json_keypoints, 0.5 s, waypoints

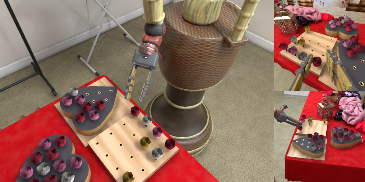R 415 263 123, 50 66 -57, 80 -60 0, 40. Camera 561 750 747, -19 -62 -76, -96 29 0
{"arm": {"points": [355.9, 184.6, 190.9, 391.3, 281.4, 122.6, 439.3, 245.4, 122.7]}}

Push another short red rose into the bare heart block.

{"arm": {"points": [345.4, 191.1, 177.6, 377.3, 290.8, 110.1, 431.0, 251.2, 110.0]}}
